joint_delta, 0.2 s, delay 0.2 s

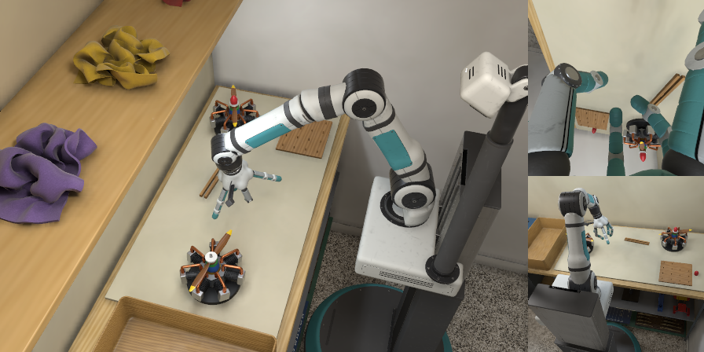R joints -12 23 103 -16 63 66, 552 41 202, -9 -27 -96, 71 -69 13, 41, tips 0 -29 146, 113 -36 129, 16 23 146, -17 23 146, -113 -37 129. Torso joints 729. Base. Camera 173 1082 1487, 19 -64 -74, -96 -28 0

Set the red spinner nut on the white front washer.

R644464548509454349501t500500500i499500500m500500500r500500500l500500500 B500500500
